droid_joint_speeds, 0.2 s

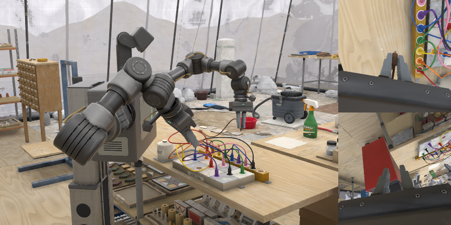R joints 114 85 -61 138 -83 35 124, 358 -360 321, 37 46 -80, -61 77 16, 24. L joints 125 58 -125 98 -72 26 -113, 504 423 173, 3 -23 -97, -89 -45 8, 13. Torso joints 732. Base. Camera 502 -1511 659, -18 96 -21, 98 18 -2

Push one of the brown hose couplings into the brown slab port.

[0.00, 0.01, 0.00, 0.00, 0.00, 0.01, -0.01, 0.78, 0.04, -0.52, 0.06, 0.64, -0.31, -0.02, 0.52, 1.00, -0.001, 0.000, 0.000, 0.00]
